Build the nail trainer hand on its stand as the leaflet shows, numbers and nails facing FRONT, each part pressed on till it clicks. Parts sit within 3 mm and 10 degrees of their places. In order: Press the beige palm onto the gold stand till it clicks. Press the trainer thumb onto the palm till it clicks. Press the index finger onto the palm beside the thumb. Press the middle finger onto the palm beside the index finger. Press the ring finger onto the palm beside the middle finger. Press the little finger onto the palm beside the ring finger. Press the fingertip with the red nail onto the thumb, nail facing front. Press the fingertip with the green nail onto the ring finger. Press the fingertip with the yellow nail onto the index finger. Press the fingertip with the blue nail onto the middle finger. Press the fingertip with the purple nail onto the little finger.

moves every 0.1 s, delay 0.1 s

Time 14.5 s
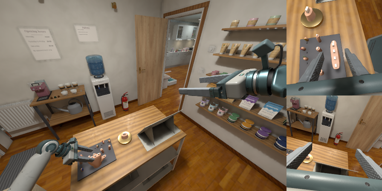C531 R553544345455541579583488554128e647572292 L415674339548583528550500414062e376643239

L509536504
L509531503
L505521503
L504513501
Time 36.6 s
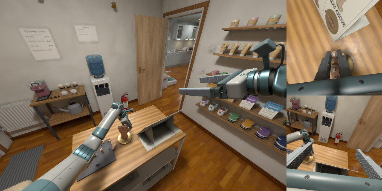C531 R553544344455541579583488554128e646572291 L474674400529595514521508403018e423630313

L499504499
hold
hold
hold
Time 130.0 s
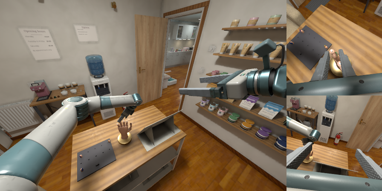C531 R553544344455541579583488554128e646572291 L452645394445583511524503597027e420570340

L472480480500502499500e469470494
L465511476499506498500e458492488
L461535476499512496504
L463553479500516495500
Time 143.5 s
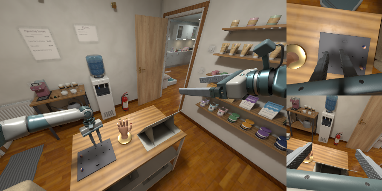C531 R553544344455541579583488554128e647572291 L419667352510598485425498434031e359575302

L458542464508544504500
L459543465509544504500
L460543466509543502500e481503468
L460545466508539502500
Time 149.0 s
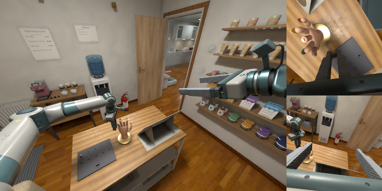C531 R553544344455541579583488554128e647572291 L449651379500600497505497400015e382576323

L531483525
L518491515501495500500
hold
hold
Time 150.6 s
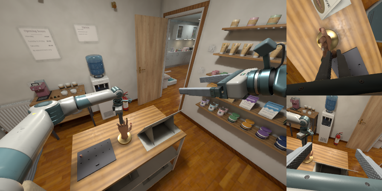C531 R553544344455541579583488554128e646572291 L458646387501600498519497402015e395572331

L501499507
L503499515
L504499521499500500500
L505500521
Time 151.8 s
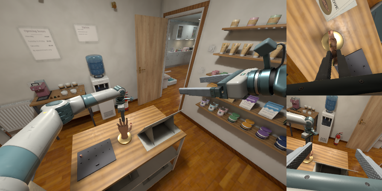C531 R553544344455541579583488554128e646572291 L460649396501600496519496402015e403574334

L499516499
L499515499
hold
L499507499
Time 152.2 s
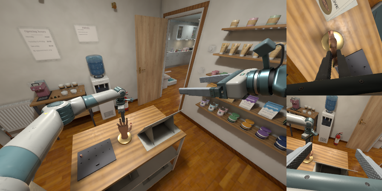C531 R553544345455541579583488554128e646572292 L460650397501600497519497402015e403575335

L499503499
hold
hold
hold
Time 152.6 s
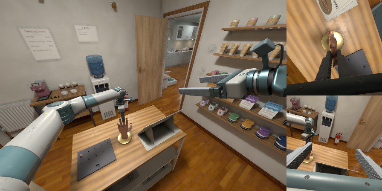C531 R553544345455541579583488554128e646572292 L460650397501600496519496402015e404575335

hold
L499500499
L499498499
hold
hold
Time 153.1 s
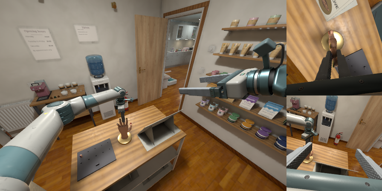C531 R553544344455541579583488554128e646572291 L460650396501600496519496402015e403575335

hold
hold
L500498499501501500513
Le503496502
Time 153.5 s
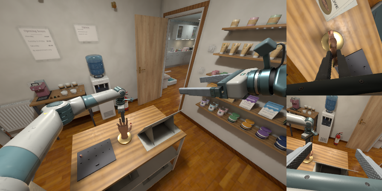C531 R553544344455541579583488554128e646572291 L460650396501600496519496402016e403575334

hold
L499499499500500500500
L499494499
L499486499
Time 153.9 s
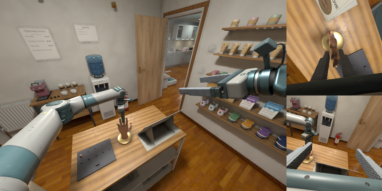C531 R553544344455541579583488554128e646572291 L460650396501600497519497402028e403574334

L497471497
L494455495
L485449489
L473455482
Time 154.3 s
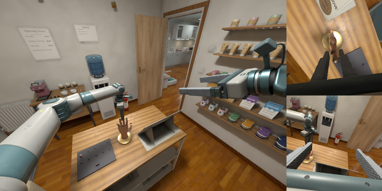C531 R553544344455541579583488554128e646572291 L459641395501600497519497402028e401571334

L461474475500504499500
L453494471500513497500e452496475
L453511471499523496500e453504472
L459519474499532494500
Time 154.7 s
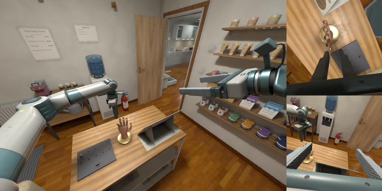C531 R553544344455541579583488554128e646572291 L448633389502600498512497401028e390566329

L466521477499538494500
L472521480498541493500
L474521481498542493500
L475522481497542493500
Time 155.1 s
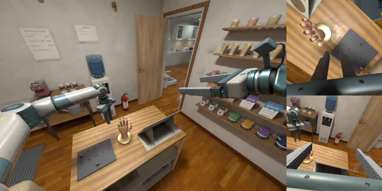C531 R553544344455541579583488554128e647572291 L437640382507600494471497404028e378569321

L475522481496542494500
L475523481495543494500
L475523481495543495500e498509497
L475524482494543495500e500508498
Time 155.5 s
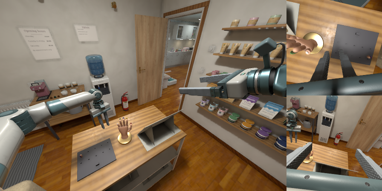C531 R553544344455541579583488554128e647572291 L429647376510599486431496427028e373573317

L474524482494543496503
L474524482493543496500
L474524482493543497500
L474524482493542498500
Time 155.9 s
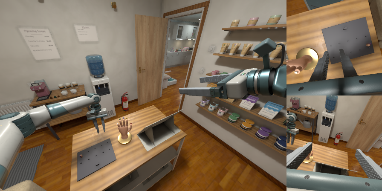C531 R553544344455541579583488554128e647572291 L421655371506597476406497467031e372576316

L473525482493542500500
L473525483493542501500
L473525485493543501500e508506505
L473525485493543502500
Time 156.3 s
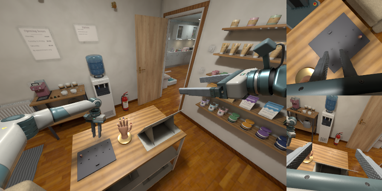C531 R553544344455541579583488554128e647572291 L412663366493595468401497512031e374579316

L472525486493543503500
L472525486493543504500
L471525487494543504500
L471525488494542505500
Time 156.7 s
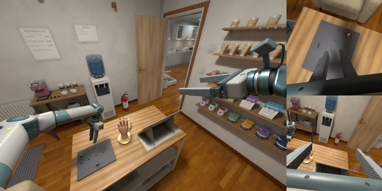C531 R553544344455541579583488554128e647572291 L404671362475592468418497557031e375581316

L472525488495542505500e497504496
L472524489496542506500
L473524490497543507500
L473525491498543507500
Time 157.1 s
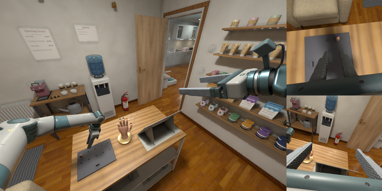C531 R553544344455541579583488554128e647572291 L395680358458588479452498588031e373583315

L472527491498542507500
L468531489499539507500
L468531488499532506500
L471527487500521504500
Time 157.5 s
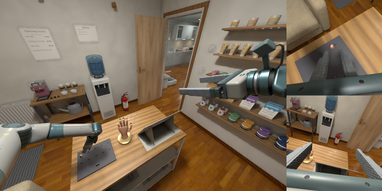C531 R553544344455541579583488554128e647572291 L385689356446584499495498600031e369585310

L479519490
hold
L495504497
hold
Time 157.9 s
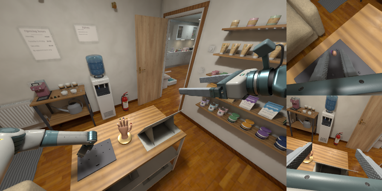C531 R553544345455541579583488554128e647572291 L379695353444583507509498600031e365587305

hold
hold
L497506498500501500500
L495513497501503499500e502504501
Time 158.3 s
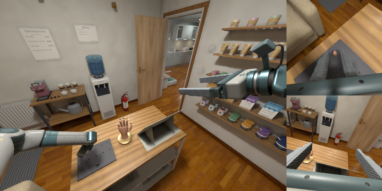C531 R553544344455541579583488554128e647572291 L378696353444583507509498600031e365587305

L492522497
L492525499501503499500
L493521500
L495515500
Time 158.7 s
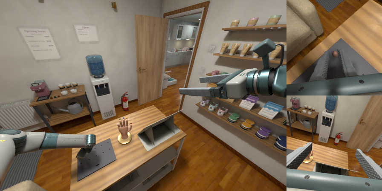C531 R553544344455541579583488554128e647572291 L376702353445583509512497599031e365589305

hold
hold
hold
hold
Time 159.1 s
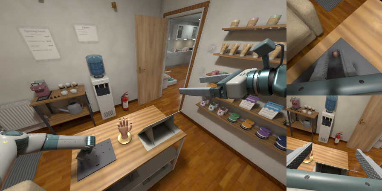C531 R553544344455541579583488554128e647572291 L375705353445583509512497599031e366591305

L500499499500500500468
hold
hold
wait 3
L502490501
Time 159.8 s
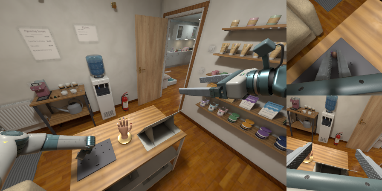C531 R553544344455541579583488554128e647572291 L375705353445583509512497599015e366591305

L505480502500498500500
L513469507501489500500
L520463509500478500500
L525465510500467500500
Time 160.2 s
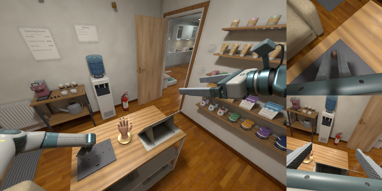C531 R553544345455541579583488554128e647572291 L377699354445583507507496600015e366589305

L525469508499460501500
L523474505499457501500
L523476504499456501500e530502525
L523477504500455500500e528501523
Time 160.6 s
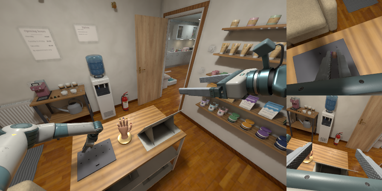C531 R553544345455541579583488554128e646572291 L384690357447583483466497594015e372588312

L524478505500455500500
L525478506500455500500
L526479507500455500500
L526479508500455500500
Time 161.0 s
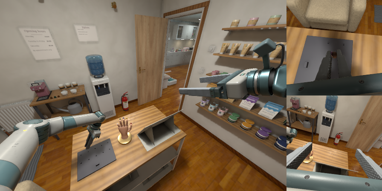C531 R553544344455541579583488554128e647572291 L392683359461583460425497566015e380588318

L527480508500455500500
L527480509500455500500
L528480510500456500500e515499510
L528479511500455500500
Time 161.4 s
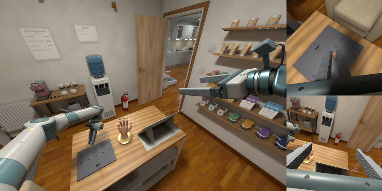C531 R553544344455541579583488554128e647572291 L401677362485583446403497522015e386589322

L528479512500455500500
L528480513500455499500
L528480514500455499500
L527481515500455499500
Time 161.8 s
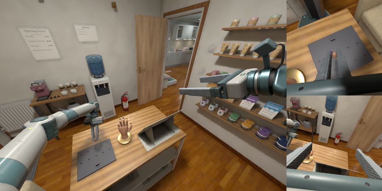C531 R553544344455541579583488554128e647572291 L409671366512583445404496474015e387588323

L527480516500455499500e482497489
L527480516500455499500e477496485
L527480517500455499500e473496481
L527481518500454499500e471497478
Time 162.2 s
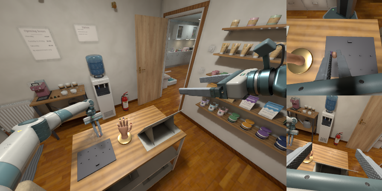C531 R553544344455541579583488554128e647572291 L418665371536583458427497431015e381588319

L526481519500454499500e470497476
L525481520500454499500e471496476
L525481521500455499500e472494474
L524482521501455499500
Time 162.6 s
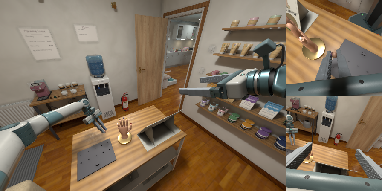C531 R553544344455541579583488554128e647572291 L426660378552583480469496405015e371586311

L524482521501455499500
L527482523501455499500
L530480525501458499500
L531482523501469499500
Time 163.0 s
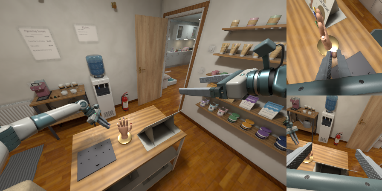C531 R553544344455541579583488554128e647572291 L434654385555583507518497402015e363584304

L528486520501481499500
L520491513
hold
hold
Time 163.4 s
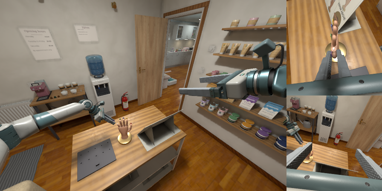C531 R553544344455541579583488554128e647572291 L442650392553583520539497408015e363582305

hold
hold
L500499499500499500500
hold
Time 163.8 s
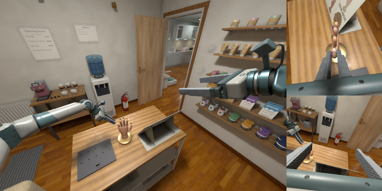C531 R553544344455541579583488554128e647572291 L443650392553582520539497408015e364582305

hold
hold
L505499500499501500500
L510499502
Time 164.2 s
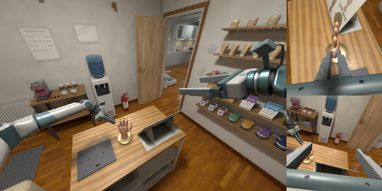C531 R553544344455541579583488554128e647572291 L443650392553582520540497408015e364582305

L515500504498501500500
L515501505498501500500
L511503504
L506504502
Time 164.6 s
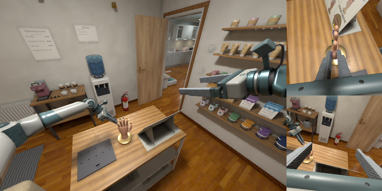C531 R553544344455541579583488554128e647572291 L447651393553583518539495408015e366583308

L502506500
L501508498
L500510498e504503503
L500511499
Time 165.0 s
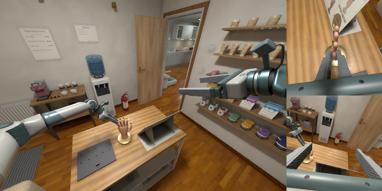C531 R553544344455541579583488554128e647572291 L448653394553583517538495408015e368584309

L500513499
L500515499
L500514499
hold
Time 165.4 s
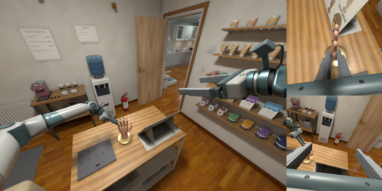C531 R553544345455541579583488554128e646572292 L448655395554582518538495408015e368585310

L500505499
L500501499
hold
hold
hold
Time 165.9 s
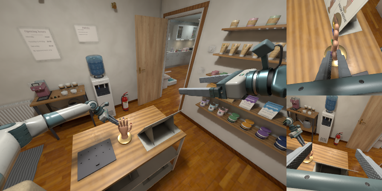C531 R553544345455541579583488554128e646572292 L448655394554583517538495408015e369585310

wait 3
L500499499
L500498499
hold
hold
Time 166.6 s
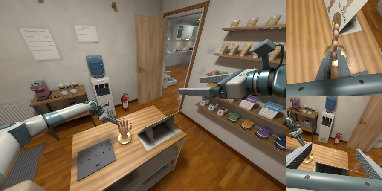C531 R553544345455541579583488554128e647572291 L448655394553583517538495408015e369585310

hold
hold
hold
hold
L500497499
hold
hold
L500497499500500500513
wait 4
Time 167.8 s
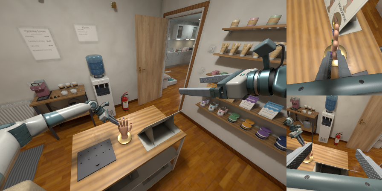C531 R553544344455541579583488554128e647572291 L448655394553583517538494408015e369584310

hold
hold
hold
L499496498
L497489498
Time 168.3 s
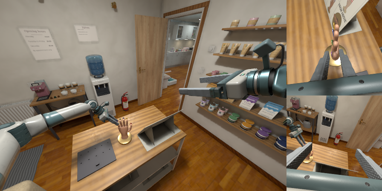C531 R553544344455541579583488554128e647572291 L448655394553583517538495408028e369584310

L493476496
L488462495501500500500
L482450493502500500540
L477443491503500500540e480473486
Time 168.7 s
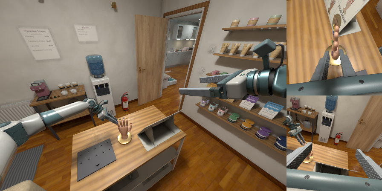C531 R553544344455541579583488554128e647572291 L446649393553583517538495408028e367582308

L473442489503500500540
L470443488503500500528
L471451488503500500500
L476462490
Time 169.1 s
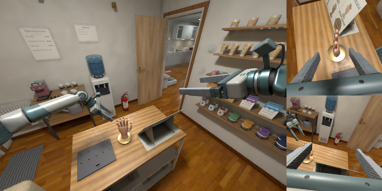C531 R553544344455541579583488554128e647572291 L438631391553582521539498408089e359573303

L484476492
L492486496
hold
hold
